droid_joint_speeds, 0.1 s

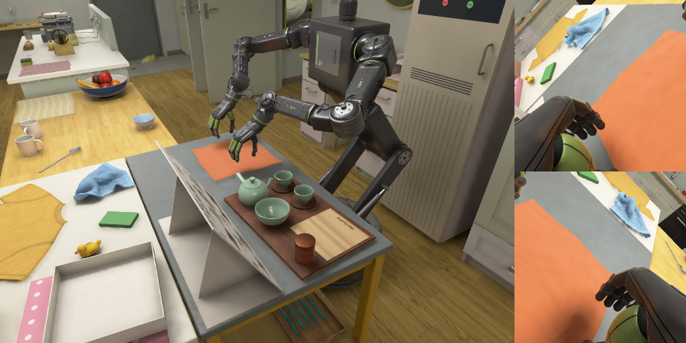R joints 74 45 -97 109 37 -60 69, 497 -141 822, -1 -1 -100, 98 20 -1, 53, tips 15 13 124, 21 81 125, 4 81 125, -13 82 121, -27 83 109. L joints 62 35 -82 107 31 -74 68, 496 85 825, 0 1 -100, -99 14 0, 53, tips 15 -13 124, 21 -81 125, 4 -81 125, -12 -82 122, -28 -84 109. Torso joints 404. Base. Camera 894 1147 1444, -33 -79 -52, -91 41 -3

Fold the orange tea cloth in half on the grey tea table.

[-0.19, -0.03, -0.03, -0.15, -0.19, 0.15, 0.03, 0.45, 0.000, 0.000, 0.000, 0.000, 0.000, 0.000, 0.000, 0.000, 0.000, 0.000, 0.000, 0.000, 0.000, 0.000, 0.000, -0.14, -0.07, -0.07, -0.14, -0.13, 0.07, 0.01, 0.45, 0.000, 0.000, 0.000, 0.000, 0.000, 0.000, 0.000, 0.000, 0.000, 0.000, 0.000, 0.000, 0.000, 0.000, 0.000, 0.000, 0.000, 0.000, 0.00]
